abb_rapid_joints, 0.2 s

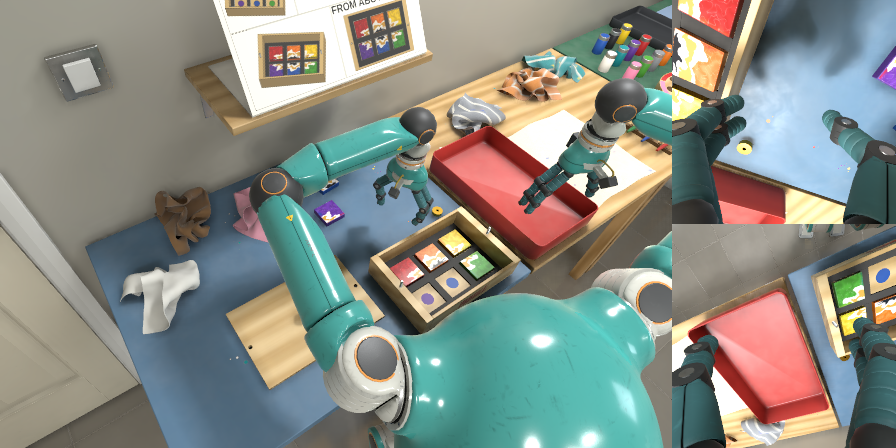R joints 152 99 -82 127 127 -104 -25, 351 -264 196, 0 0 -100, 0 100 0, 126, tips 0 -75 146, 12 74 147, -12 74 147. L joints 128 46 -72 97 -78 97 124, 487 17 85, -1 0 -100, 72 69 0, 76, tips 0 47 146, 12 -46 147, -12 -46 147. Torso joints 311. Base. Camera -121 359 862, 60 -19 -78, -26 -97 3
T_ROB_R: MoveAbsJ [152.5,98.9,-81.7,127.4,126.9,-104.0,-24.9], vmax, fine, tool0;
T_ROB_R: g_MoveTo 126.1;
T_ROB_R: Set_thumb [0.0,-74.9,145.6];
T_ROB_R: Set_index [11.5,73.6,146.7];
T_ROB_R: Set_middle [-11.5,73.6,146.7];
T_ROB_L: MoveAbsJ [128.0,46.2,-71.5,97.1,-77.8,96.5,124.3], vmax, fine, tool0;
T_ROB_L: g_MoveTo 75.7;
T_ROB_L: Set_thumb [0.0,46.9,145.7];
T_ROB_L: Set_index [11.5,-45.9,147.0];
T_ROB_L: Set_middle [-11.5,-45.8,146.6];
Set_torso [311.2];
Set_base [0.0,0.0,0.0];

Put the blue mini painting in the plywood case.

T_ROB_L: MoveAbsJ [127.3,46.8,-72.4,95.5,-78.4,95.8,130.8], vmax, fine, tool0;
T_ROB_L: g_MoveTo 76.2;
T_ROB_L: Set_thumb [0.0,47.2,145.7];
T_ROB_L: Set_index [11.5,-46.3,147.0];
T_ROB_L: Set_middle [-11.5,-46.2,146.6];
Set_base [-0.1,-0.1,0.0];
